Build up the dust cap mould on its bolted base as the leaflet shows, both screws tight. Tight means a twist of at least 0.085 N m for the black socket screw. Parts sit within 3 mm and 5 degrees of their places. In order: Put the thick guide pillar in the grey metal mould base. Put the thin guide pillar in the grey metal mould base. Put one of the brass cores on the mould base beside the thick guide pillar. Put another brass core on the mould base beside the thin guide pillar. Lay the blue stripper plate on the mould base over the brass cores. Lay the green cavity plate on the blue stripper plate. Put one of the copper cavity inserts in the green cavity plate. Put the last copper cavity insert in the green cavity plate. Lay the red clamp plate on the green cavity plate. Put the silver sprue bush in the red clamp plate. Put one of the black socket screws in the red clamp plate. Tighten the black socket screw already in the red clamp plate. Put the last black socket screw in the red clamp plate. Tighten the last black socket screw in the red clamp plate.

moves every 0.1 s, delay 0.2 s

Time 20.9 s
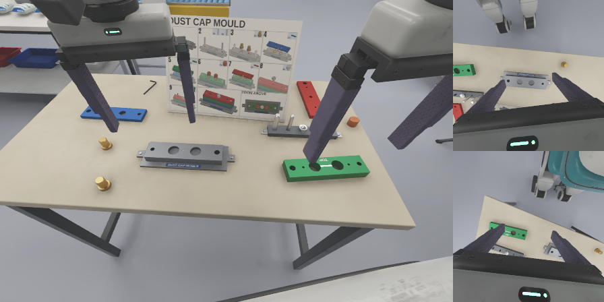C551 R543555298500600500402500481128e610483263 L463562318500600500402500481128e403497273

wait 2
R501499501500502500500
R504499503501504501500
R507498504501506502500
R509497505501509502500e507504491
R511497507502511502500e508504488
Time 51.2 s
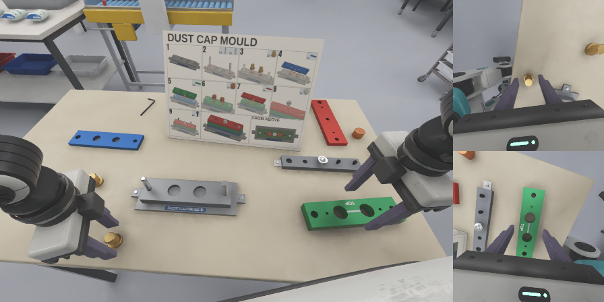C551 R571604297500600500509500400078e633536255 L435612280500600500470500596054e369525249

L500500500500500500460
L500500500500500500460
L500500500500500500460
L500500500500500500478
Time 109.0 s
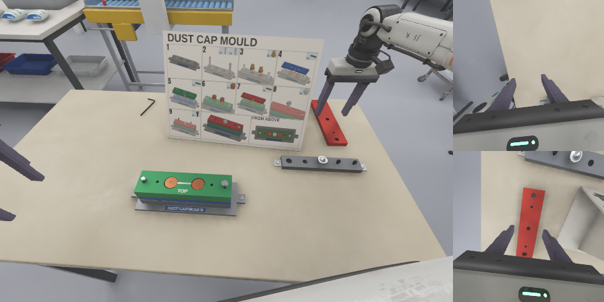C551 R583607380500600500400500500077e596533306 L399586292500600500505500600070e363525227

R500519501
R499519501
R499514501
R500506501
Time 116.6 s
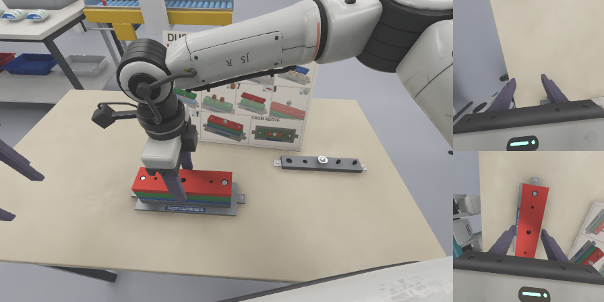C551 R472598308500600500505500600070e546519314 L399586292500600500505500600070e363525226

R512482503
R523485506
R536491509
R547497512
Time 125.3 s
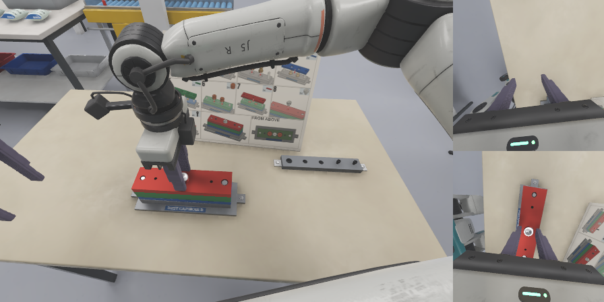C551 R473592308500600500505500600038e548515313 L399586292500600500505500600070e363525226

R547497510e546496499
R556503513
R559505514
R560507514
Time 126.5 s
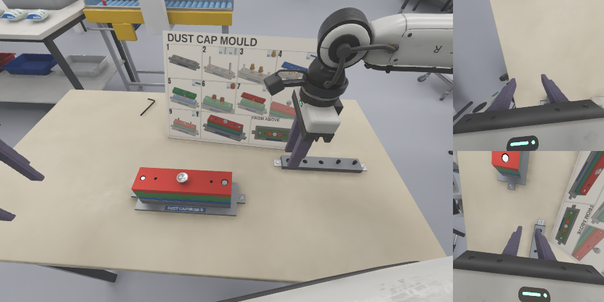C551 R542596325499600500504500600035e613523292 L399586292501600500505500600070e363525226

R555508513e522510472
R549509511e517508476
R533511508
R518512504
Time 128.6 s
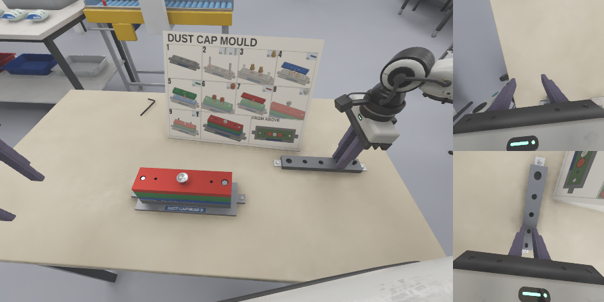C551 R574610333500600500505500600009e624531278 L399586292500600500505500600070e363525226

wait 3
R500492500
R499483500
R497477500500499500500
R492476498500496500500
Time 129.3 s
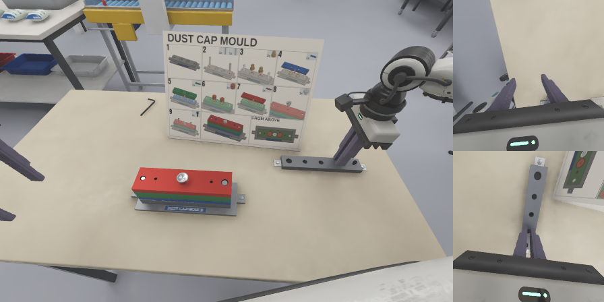C551 R574608333500600500505500600009e624530278 L399586292500600500505500600070e363525226

R479481496500488500500
R465486494500479500500
R453489492500472500500e483489524
R447489490500468500500e476485529
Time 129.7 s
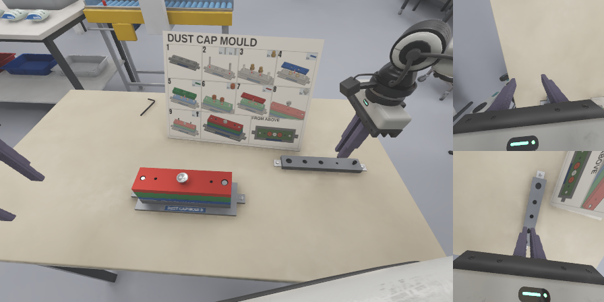C551 R568599332500600500491500600009e622528282 L399586292500600500505500600070e363525226

R445489489500467500500e471486531
R444489489499467501500e468489531
R444489489499467501500e464489530
R444489490500468501500e461489528
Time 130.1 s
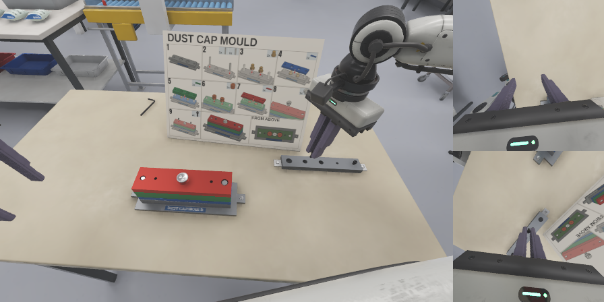C551 R547594327501600501450500587009e613522292 L399586292500600500505500600070e363525226

R444489490500468501500e458490526
R444489489500467501500
R444490489500467501500
R444491490500467501500
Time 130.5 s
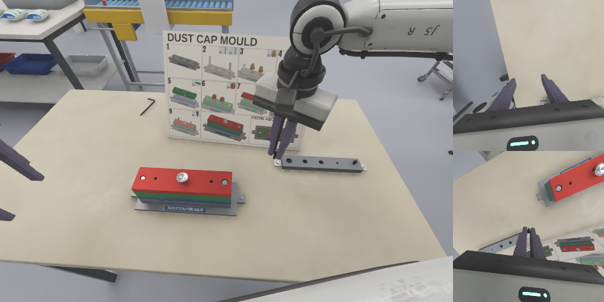C551 R519589322501600500411501546009e589517307 L399586292500600500505500600070e363525227

R444492490500467501500
R443493489500467501500e447495509
R443494489500467501500
R444495490501467501500
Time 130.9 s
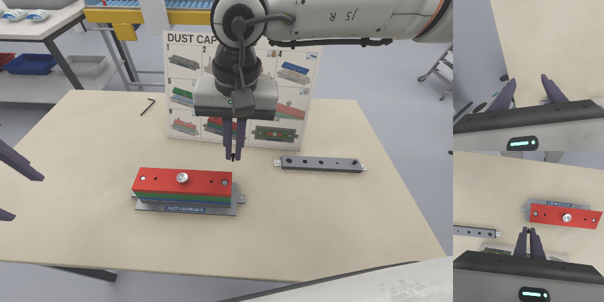C551 R494585316500600500400500495009e565515313 L399586292500600500505500600070e363525226

R445498490501468501500
R448500490500470501500
R457504492500475501500
R468509495501481501500
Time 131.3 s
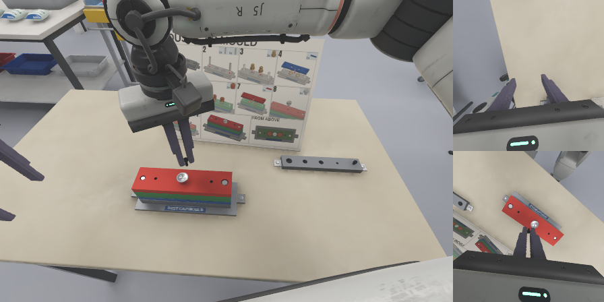C551 R469583311500600499415500448009e541516312 L399586292500600500505500600070e363525227

R481513498501488501500
R491514500500494501500
R497509500500497501500
R499504500
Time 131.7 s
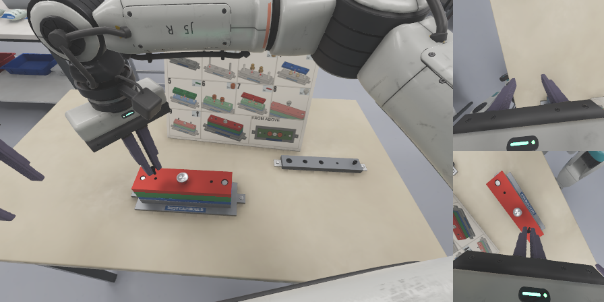C551 R457587309500600500430500428009e532519310 L399586292500600500505500600070e363525227

hold
hold
hold
R500501501
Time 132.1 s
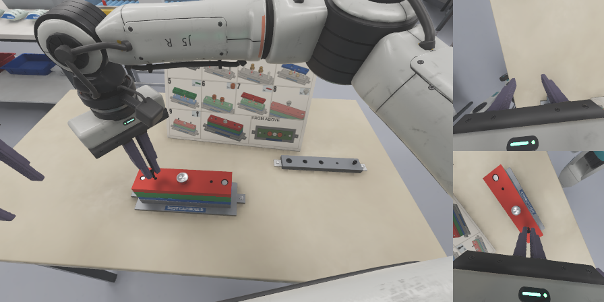C551 R456589309499600500432500426009e531521310 L399586292500600500505500600070e363525226

R500503502
R500504501
R500505500
R500505500
R500505500
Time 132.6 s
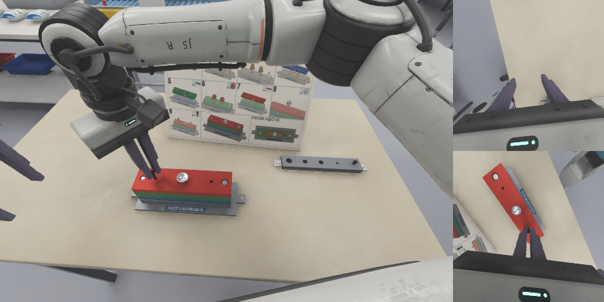C551 R456591309500600500432500426009e531522310 L399586292500600500505500600070e363525226

R500506499
R500506499
R500505500
R500505500
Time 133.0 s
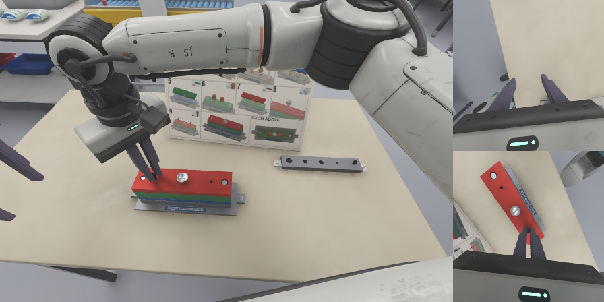C551 R456593309500600500432500426009e531523311 L399586292500600500505500600070e363525226

hold
R500501500
hold
hold
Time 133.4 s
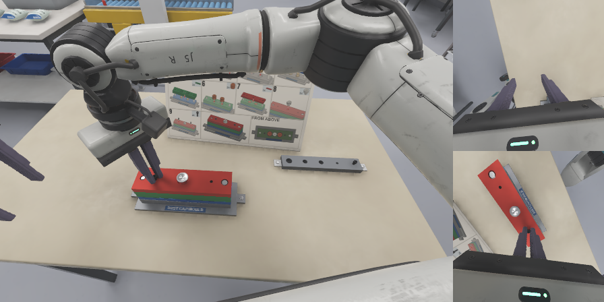C551 R456595309500600500432500426009e531524311 L399586292500600500505500600070e363525226

R500500500500522500500
R500500500500544500500
R500500500500550500500
R500500500500550500500e497491498
R500500500500550500500
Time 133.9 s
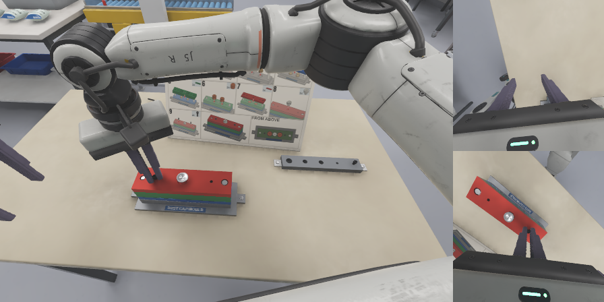C551 R456595309500600500408500462009e531523310 L399586292500600500505500600070e363525226

R500500500500551500500
R500500500500551500500
R500500500500550500500
R500500500500550500500
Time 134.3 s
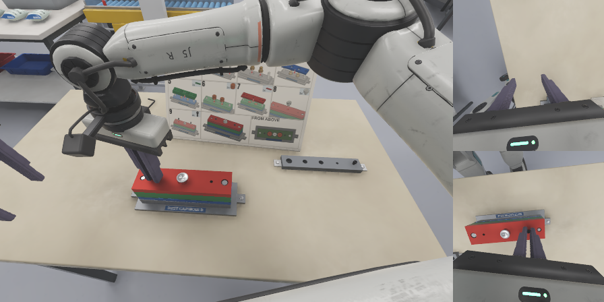C551 R456595309500600500412500547009e531519310 L399586292500600500505500600070e363525226

R500500500500551500500
R500500500500551500500
R500500500500551500500
R500500500500551500500
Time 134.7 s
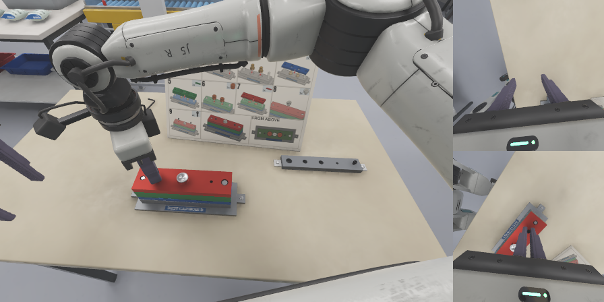C551 R456595309500600500470500596009e530517309 L399586292500600500505500600070e363525226

R500500500500550500500e499491497
R500500500500550500500
R500500500500551500500
R500500500500551500500
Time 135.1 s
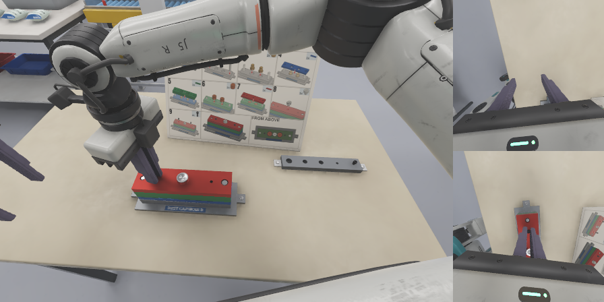C551 R456595309500600500546500589009e530513308 L399586292500600500505500600070e363525226

R500500500500550500500
R500500500500550500500e497489495
R500500500500551500500
R500500500500551500500
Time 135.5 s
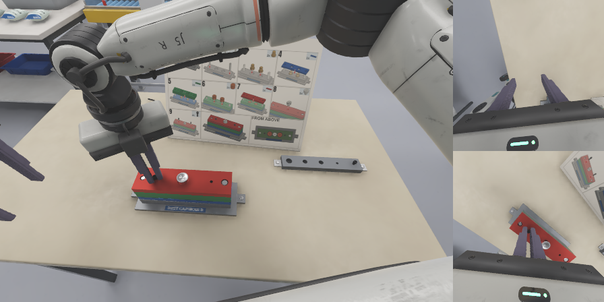C551 R456595309500600500595500530009e529509306 L399586292500600500505500600070e363525226

R500500500500550500500
R500500500500551500500
R500500500500551500500
R500500500500550500500
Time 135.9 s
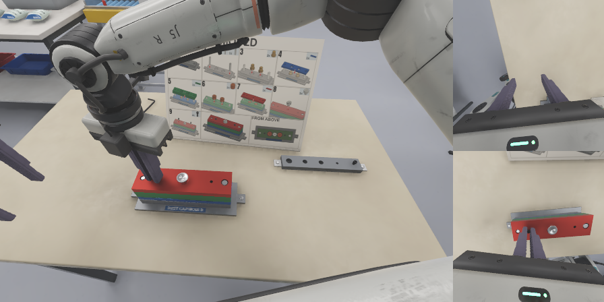C551 R456595309500600500593500463009e528506304 L399586292500600500505500600070e363525226

R500500500500547500510
R500500500500529500500
R500500500500510500500
hold
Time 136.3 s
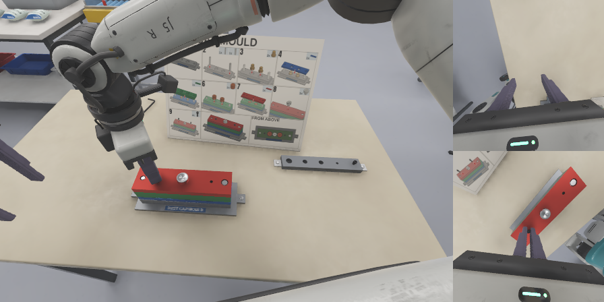C551 R456595309500600500543500410009e526501301 L399586292500600500505500600070e363525227

hold
hold
R500500500500496500500
R500500500500477500500
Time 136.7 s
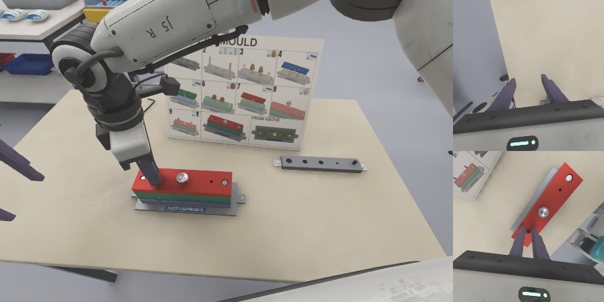C551 R456595309500600500542500409019e526501301 L399586292500600500505500600070e363525226

R500500500500457500500
R500500501500448500500
R500500501500447500500
R500500500500447500500e502508504
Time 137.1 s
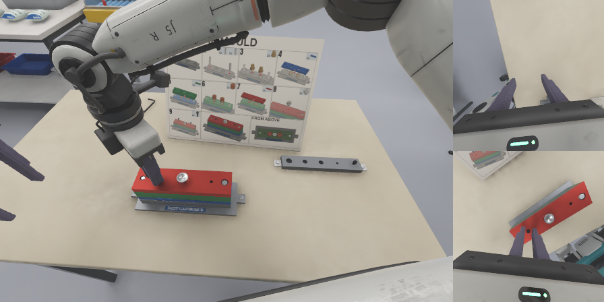C551 R456595309500600500583500445019e527505303 L399586292500600500505500600070e363525226

R500500500501447500500
R499500500501447500500
R500500500500447500500
R500500500499447500500
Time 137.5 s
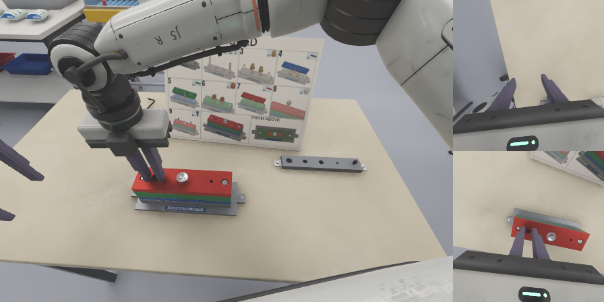C551 R456595309500600500597500523019e528508306 L399586292500600500505500600070e363525226

R500501500500447500500
R500500500500447500500
R500500500500447500500
R500500501500447501500
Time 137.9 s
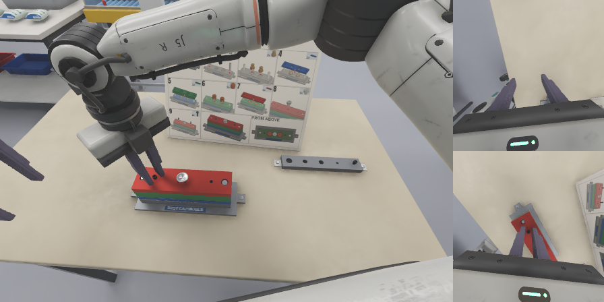C551 R456595309500600500549500587019e529513308 L399586292500600500505500600070e363525226

R500500500500447500500
R500500500500447500500
R500501500500447500500
R500500500500447500500e500504501
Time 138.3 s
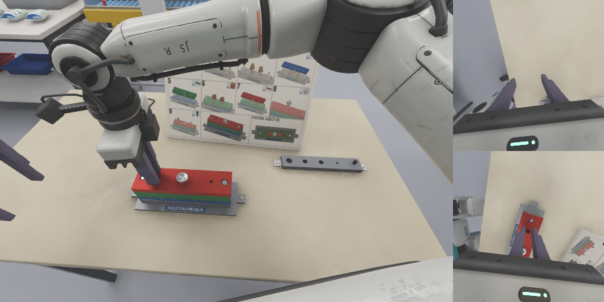C551 R456595309500600500469500595019e530517309 L399586292500600500505500600070e363525226

R500500499500447500500
R500500499500447500500
R500500500500447500500
R500500501500447500500
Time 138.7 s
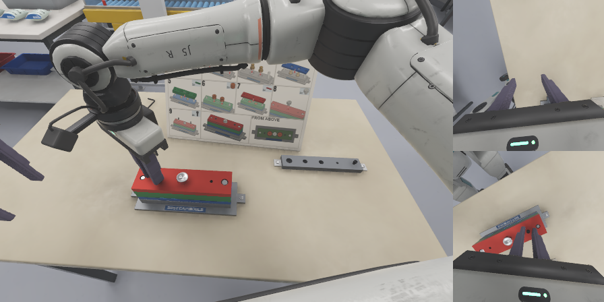C551 R456595309499600500409500542019e531520310 L399586292500600500505500600070e363525226

R500500500500447499500
R500500500500447500500
R500500500500447500500
R500500500501447500500
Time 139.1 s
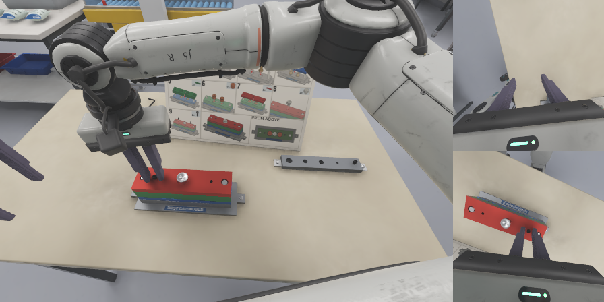C551 R456594309500600500407500463019e531523310 L399586292500600500505500600070e363525226

R500500500500450500481
R500500500500468500500
R500500500500488500500
hold
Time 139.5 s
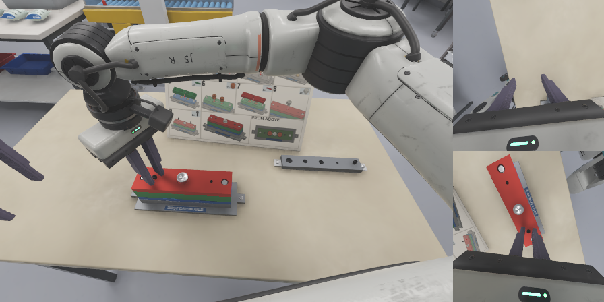C551 R456594309500600500452500412019e531524311 L399586292500600500505500600070e363525226

hold
hold
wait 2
R500500500500523500500e499494499
R500500500500546500500
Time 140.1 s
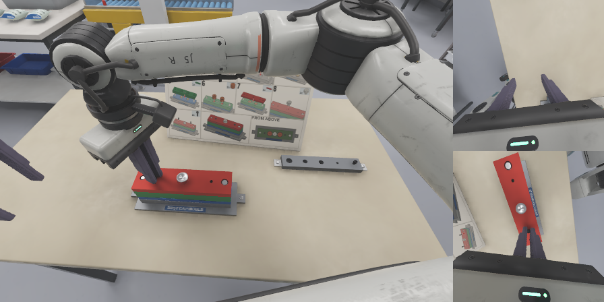C551 R456594309500600500453500411008e531525311 L399586292500600500505500600070e363525226

R500500500500553500500
R500500500500553500500
R500500500500553500500
R500500500500553500500
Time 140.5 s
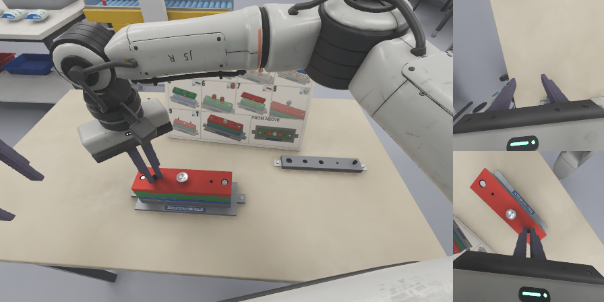C551 R456594309500600500409500459008e531522310 L399586292500600500505500600070e363525226

R500500500500553500500
R500500500500553500500
R500500500500553500500
R500500500500554500500
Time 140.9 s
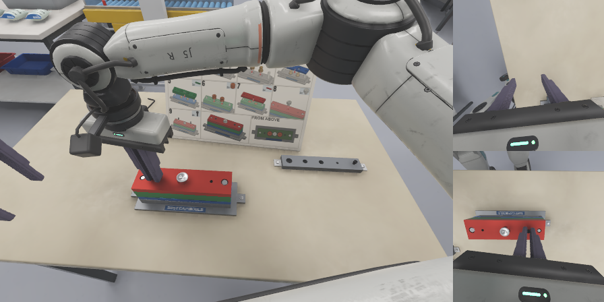C551 R456594309500600500408500538008e531520310 L399586292500600500505500600070e363525226

R499500500500554500500e497490497
R499500500500553500500
R499500500500553500500
R499500500500553500500
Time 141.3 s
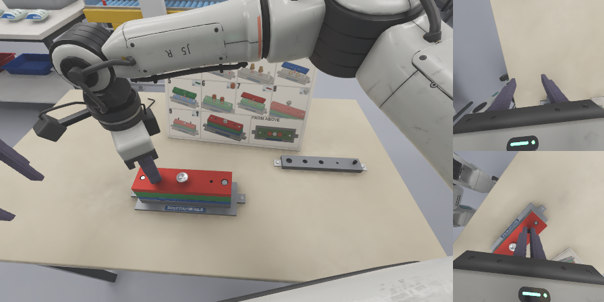C551 R456595309500600500457500590008e530517309 L399586292500600500505500600070e363525226

R499500500500553500500
R499500500500553501500
R499500500500553501500
R499500500500554500500
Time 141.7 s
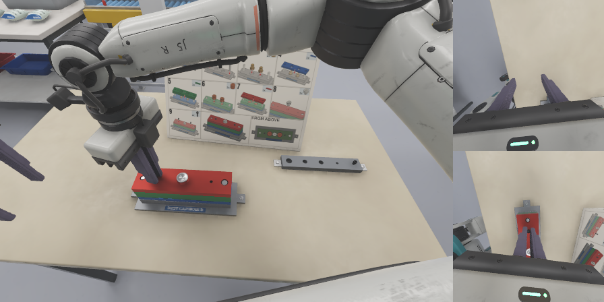C551 R456595309500600500546500589008e530513308 L399586292500600500505500600070e363525226

R499500501500554500500
R500500501500553500500e496487494
R500500501501553500500
R500500501501553500500
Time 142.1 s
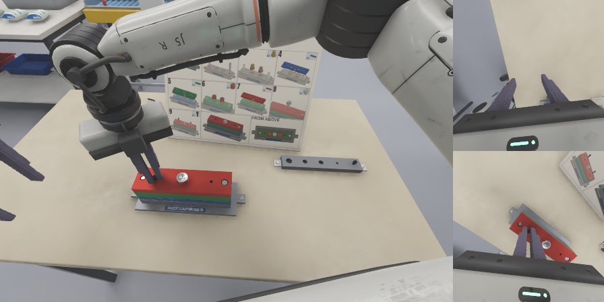C551 R456595309500600499596500526008e529509306 L399586292500600500505500600070e363525226

R500500501500553500500
R500500501500553500500
R500500500500553499500
R500500500500550499510
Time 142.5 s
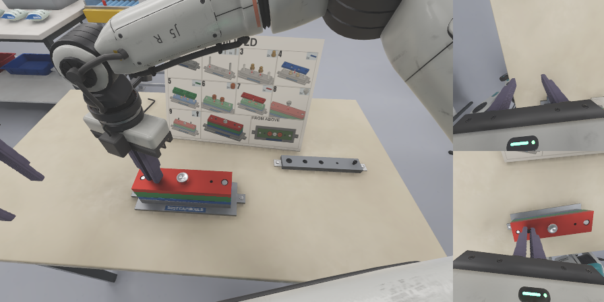C551 R456595309499600500585500447008e527504303 L399586292500600500505500600070e363525227

R500500501500531500500
R500500501500510500500
R500500500
R500500499500496500500
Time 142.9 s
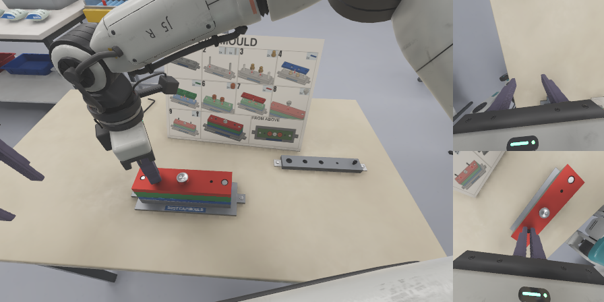C551 R456595309500600500542500409018e526501301 L399586292500600500505500600070e363525227

R500500499500477500500
R500500500500457500500
R500501501500448500500
R500500501500447500500
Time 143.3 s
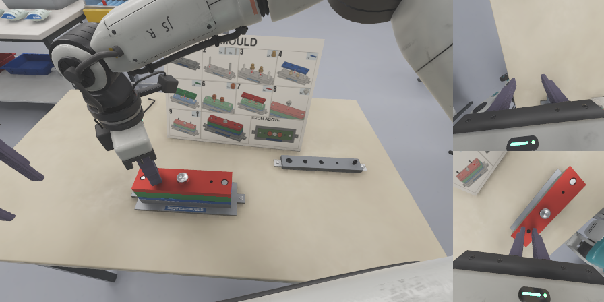C551 R456595309500600500563500422018e527503303 L399586292500600500505500600070e363525226

R500500500501447500500
R500500500501447500500
R500500500500447500500
R500500500500447500500
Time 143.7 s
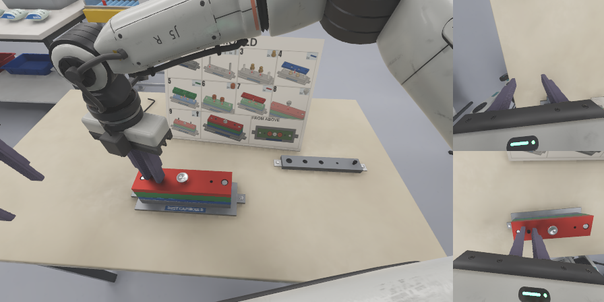C551 R456595309500600500598500482018e528507305 L399586292500600500505500600070e363525226

R500500500500447500500
R500500500500447500500
R500501500500447500500
R500501500500447500500
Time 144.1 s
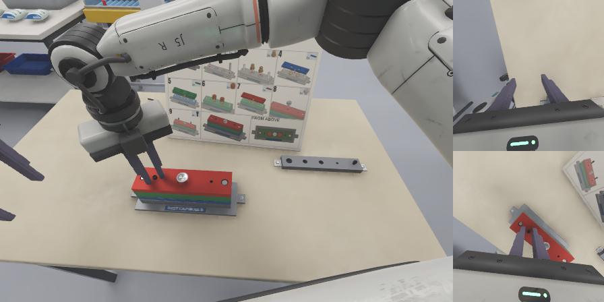C551 R456595309500600500580500560018e529512307 L399586292500600500505500600070e363525226

R500500500500447500500
R500500500500447500500e501505502
R500500500500447500500
R500500500500447500500
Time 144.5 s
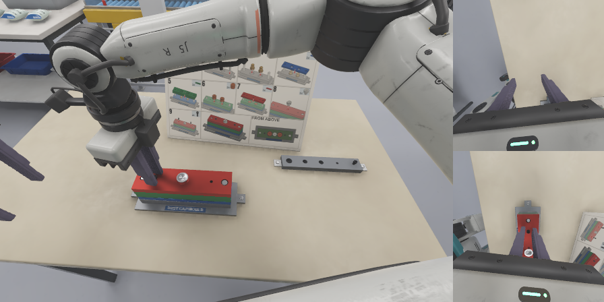C551 R456595309500600500500500600018e530516309 L399586292500600500505500600070e363525226

R500500500500447500500
R500500499500446500500
R500500500500446499500
R500500500500447499500
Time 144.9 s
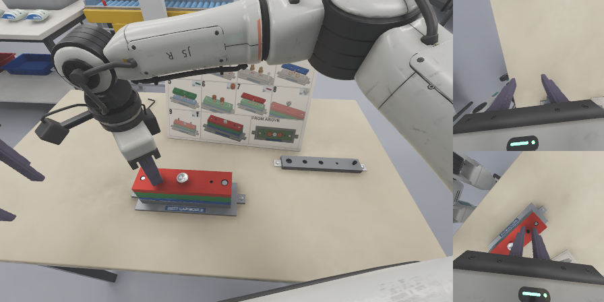C551 R456595309499600500434499575018e531519310 L399586292500600500505500600070e363525226

R500500500500447500500
R500500500500447500500
R500500500500447500500
R500500500500447500500
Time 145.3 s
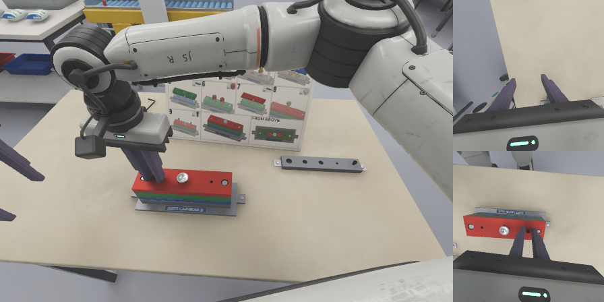C551 R456595309500600500400500492018e531523310 L399586292500600500505500600070e363525226

R500500500500447500500
R500500500500451500481
R500501500500469500500
R500500500500488500500
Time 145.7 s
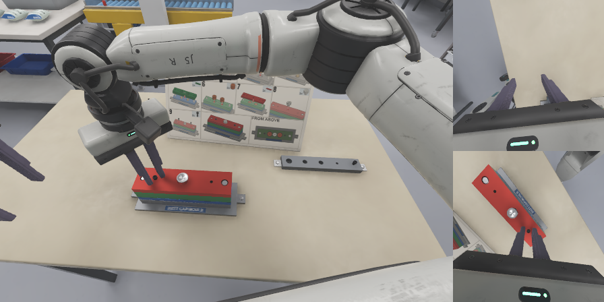C551 R456595309500600500437500422018e531525311 L399586292500600500505500600070e363525226

hold
hold
R500500500
hold
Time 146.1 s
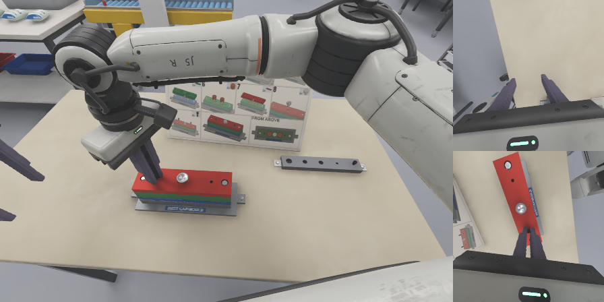C551 R456595309500600500453500412008e531525311 L399586292500600500505500600070e363525226

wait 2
R500500500500523500500e499494499
R500500500500546500500
R500500500500552500500
R500500500500553500500
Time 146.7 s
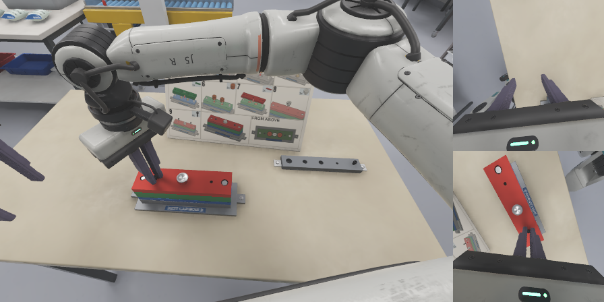C551 R456595309500600500426500433008e531523311 L399586292500600500505500600070e363525226

R500500500500553499500
R500500500500553500500
R500500500500553500500
R500500500500553500500
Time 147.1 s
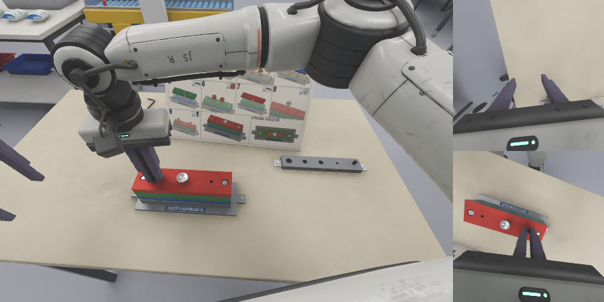C551 R456595309500600500400500508008e531522310 L399586292500600500505500600070e363525226

R499500500500554500500
R499500500500554500500
R499500500500553500500e499490497
R499500500500553500500
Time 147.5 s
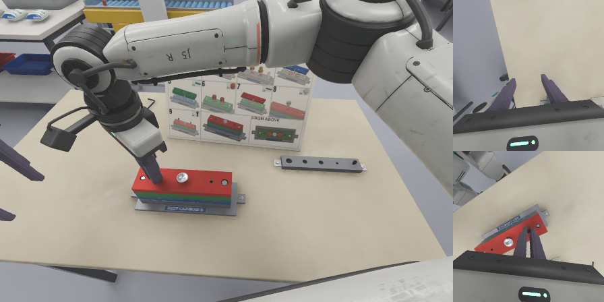C551 R456595309500600500439500579008e530519310 L399586292500600500505500600070e363525226

R499500500500553500500
R499500500500553501500
R499500500500554501500
R499500500500554500500
